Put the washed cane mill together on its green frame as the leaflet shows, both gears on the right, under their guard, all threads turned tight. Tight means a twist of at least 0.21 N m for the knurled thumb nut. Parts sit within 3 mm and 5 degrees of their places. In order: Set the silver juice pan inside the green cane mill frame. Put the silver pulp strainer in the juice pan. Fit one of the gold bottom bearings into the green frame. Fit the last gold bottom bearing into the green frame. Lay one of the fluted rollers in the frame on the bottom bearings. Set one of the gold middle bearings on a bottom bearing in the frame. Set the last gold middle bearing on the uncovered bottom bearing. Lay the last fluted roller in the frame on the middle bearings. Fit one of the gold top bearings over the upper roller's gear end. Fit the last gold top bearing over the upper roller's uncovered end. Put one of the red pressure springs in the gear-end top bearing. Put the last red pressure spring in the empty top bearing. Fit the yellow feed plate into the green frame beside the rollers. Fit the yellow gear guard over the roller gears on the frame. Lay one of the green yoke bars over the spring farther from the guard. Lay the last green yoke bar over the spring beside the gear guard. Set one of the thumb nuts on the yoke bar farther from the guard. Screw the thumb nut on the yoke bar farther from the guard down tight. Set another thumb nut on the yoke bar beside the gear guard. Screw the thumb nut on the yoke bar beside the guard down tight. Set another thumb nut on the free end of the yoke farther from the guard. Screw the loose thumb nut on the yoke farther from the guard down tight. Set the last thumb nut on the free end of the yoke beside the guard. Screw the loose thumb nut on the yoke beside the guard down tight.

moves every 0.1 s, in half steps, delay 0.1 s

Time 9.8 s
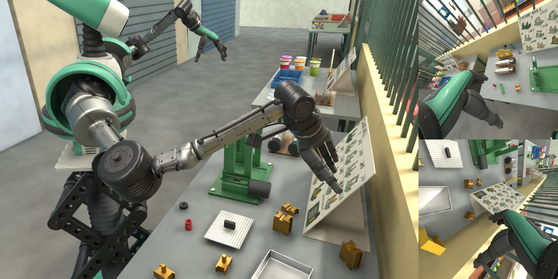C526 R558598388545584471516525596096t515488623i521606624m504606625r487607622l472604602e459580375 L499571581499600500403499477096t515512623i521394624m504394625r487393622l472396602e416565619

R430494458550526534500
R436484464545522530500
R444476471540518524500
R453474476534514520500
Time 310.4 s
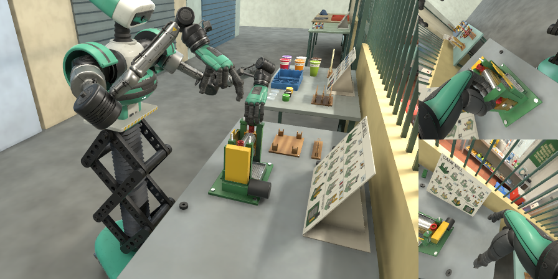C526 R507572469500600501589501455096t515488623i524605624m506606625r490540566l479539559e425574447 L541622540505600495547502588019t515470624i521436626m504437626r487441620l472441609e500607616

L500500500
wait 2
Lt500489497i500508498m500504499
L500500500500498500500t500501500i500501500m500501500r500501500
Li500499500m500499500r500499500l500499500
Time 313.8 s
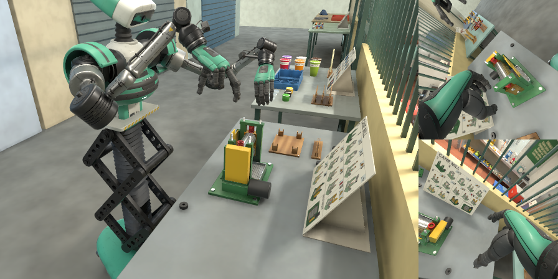C526 R504572467500600501587500451096t515488623i524605624m506606625r490540566l479539559e423574448 L552604549514599493536501593040t515481624i521426625m503426625r487425621l472424609e506601623

B515530441
B517534433
B518536428
B519536426
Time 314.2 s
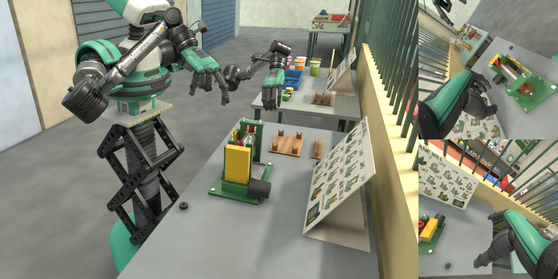C526 R495572461500600501575500434096t515488623i524605624m506606625r490540566l479539559e410574460 L559605531512599490555502584040t515481624i521426625m503426625r487425621l472424609e530601612

B518535429
B516532436
B513527446
B510521458
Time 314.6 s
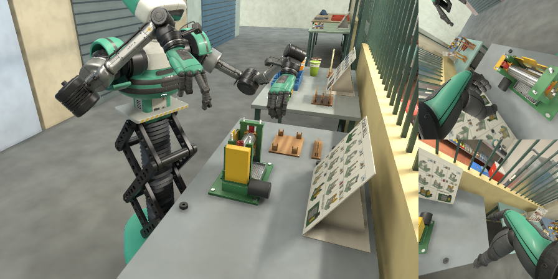C526 R485572456500600501561501421096t515488623i524605624m506606625r490540566l479539559e401574471 L561605513510599488569502572040t515481624i521426625m503426625r487425621l472424609e548601598

B506514472
B503507487
hold
hold
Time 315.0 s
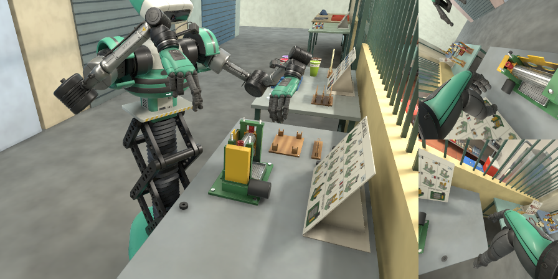C526 R482572455500600501557501418096t515488623i524605624m506606625r490540566l479539559e399574475 L561605508509599488573502568040t515481624i521426625m503426625r487425621l472424609e552601594

hold
hold
hold
L516508509498496499500t500501500i500499500m501499500r500499500l500499500
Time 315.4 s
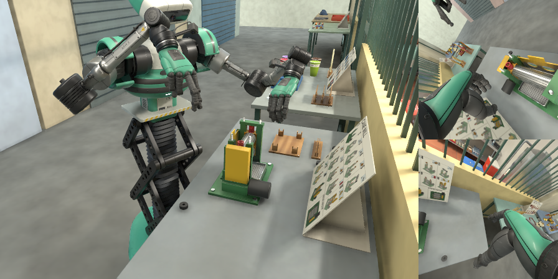C526 R482572455500600501557501418096t515488623i524605624m506606625r490540566l479539559e400574475 L561605508510599487573502568040t515481624i521426625m503426625r487425621l472424609e552601594

L532518519497492497500
L553532530496488494500
L571542541496484494500
L579550547494482494500
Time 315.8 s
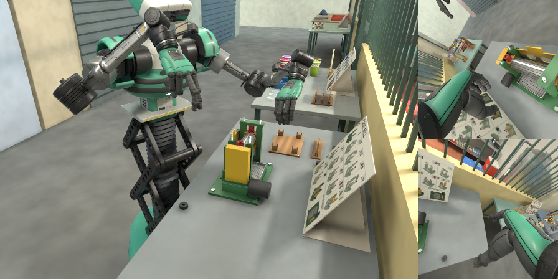C526 R482572455500600501557501418096t515488623i524605624m506606625r490540566l479539559e400574475 L571611514514598486567501574042t515481624i521425625m504425625r487424621l472423609e553604602

L582552551492480491500
L582552553495478490500
L580550552495478490500
L577552553494476487500
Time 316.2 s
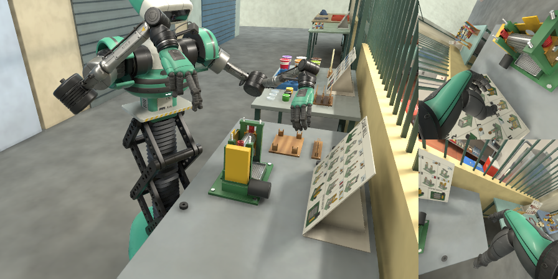C526 R482572455500600501557501418096t515488623i524605624m506606625r490540566l479539559e400574475 L589622525522596484555501584042t515481624i521425625m504425625r487424621l472423609e553608615

L577554555494476487500
L577556555496476488500
L577556555496474488500
L578556551496472486500
